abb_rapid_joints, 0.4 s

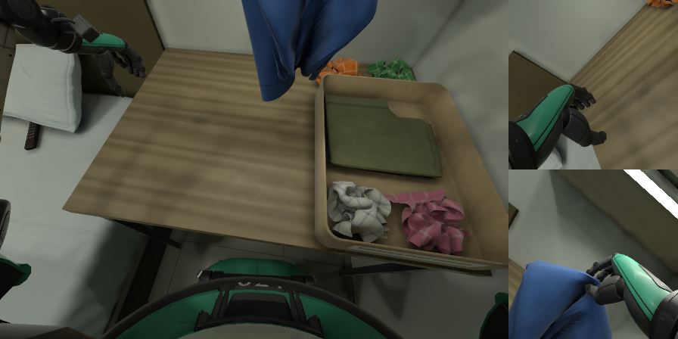R joints 104 44 -70 119 38 -81 67, 568 -80 1180, 57 5 -82, 82 6 57, 2, tips 20 41 123, 30 57 126, 3 58 126, -13 53 123, -27 53 110. L joints 38 46 -7 101 53 -84 0, 563 335 930, -1 0 -100, -97 26 1, 62, tips 15 -8 125, 21 -85 125, 4 -86 126, -12 -86 122, -27 -88 110. Torso joints 221. Base. Head 2 52. Camera 138 3 1253, 49 3 -87, 4 -100 -1
T_ROB_R: MoveAbsJ [103.9,44.4,-69.9,119.2,38.0,-80.9,67.0], vmax, fine, tool0;
T_ROB_R: g_MoveTo 1.6;
T_ROB_R: Set_thumb [19.8,41.0,122.7];
T_ROB_R: Set_index [30.3,57.2,125.7];
T_ROB_R: Set_middle [3.1,57.9,125.8];
T_ROB_R: Set_ring [-12.8,52.7,122.5];
T_ROB_R: Set_little [-27.3,53.1,109.6];
T_ROB_L: MoveAbsJ [38.2,45.8,-7.4,100.7,52.6,-84.5,-0.1], vmax, fine, tool0;
T_ROB_L: g_MoveTo 62.3;
T_ROB_L: Set_thumb [14.7,-8.2,124.5];
T_ROB_L: Set_index [21.1,-85.3,125.5];
T_ROB_L: Set_middle [3.6,-85.8,125.6];
T_ROB_L: Set_ring [-12.4,-86.2,121.7];
T_ROB_L: Set_little [-27.3,-88.1,109.6];
Set_torso [221.3];
Set_base [0.0,0.0,0.0];
Set_head [2.4,51.8];

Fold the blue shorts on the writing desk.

T_ROB_R: MoveAbsJ [104.0,44.4,-69.9,119.2,38.1,-81.0,67.1], vmax, fine, tool0;
T_ROB_R: g_MoveTo 0.2;
T_ROB_R: Set_thumb [20.6,73.0,105.4];
T_ROB_R: Set_index [19.9,37.6,116.9];
T_ROB_R: Set_middle [4.6,47.7,120.4];
T_ROB_R: Set_ring [-12.1,51.4,121.8];
T_ROB_R: Set_little [-27.3,53.0,109.6];
T_ROB_L: MoveAbsJ [38.2,45.8,-7.3,100.8,52.7,-84.5,-0.1], vmax, fine, tool0;
T_ROB_L: g_MoveTo 62.6;
T_ROB_L: Set_thumb [14.8,-8.7,124.5];
T_ROB_L: Set_index [21.1,-85.5,125.5];
T_ROB_L: Set_middle [3.7,-86.0,125.6];
T_ROB_L: Set_ring [-12.4,-86.5,121.7];
T_ROB_L: Set_little [-27.2,-88.1,109.6];
